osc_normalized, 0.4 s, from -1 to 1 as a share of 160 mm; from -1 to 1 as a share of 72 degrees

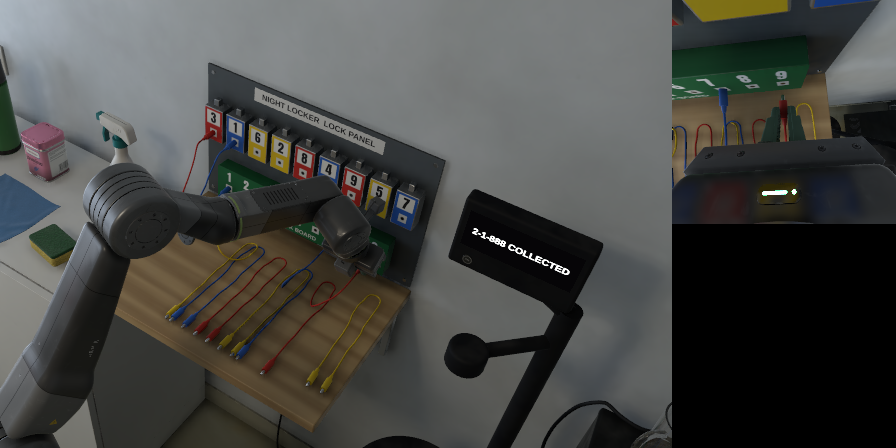R 529 -495 946, 48 -21 -85, -41 -91 0, 10. Base. Camera -433 -445 1858, 76 1 -65, 12 -99 12

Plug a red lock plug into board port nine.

[0.028, -0.014, -0.010, 0.000, 0.000, 0.000, 1.00, 0.000, 0.000, 0.000]
